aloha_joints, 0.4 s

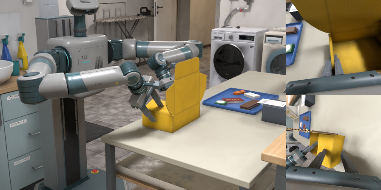R joints 89 50 -84 105 116 -62 50, 597 -122 80, 1 67 -75, -1 -75 -67, 62. L joints 91 34 -92 131 -125 93 -84, 588 112 25, 57 0 -82, -1 -100 -1, 9. Torso joints 529. Base. Camera 1412 -1330 570, -57 78 -28, 81 59 0
[1.586, 0.586, -1.605, 2.280, -2.186, 1.622, -1.463, 0.07, 1.552, 0.874, -1.459, 1.825, 2.029, -1.078, 0.867, 0.49, 0.529, 0.000, 0.000, 0.000]

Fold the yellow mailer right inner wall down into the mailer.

[1.588, 0.585, -1.604, 2.280, -2.184, 1.622, -1.464, 0.00, 1.563, 0.853, -1.473, 1.830, 2.004, -1.079, 0.899, 0.49, 0.529, 0.000, 0.000, 0.001]
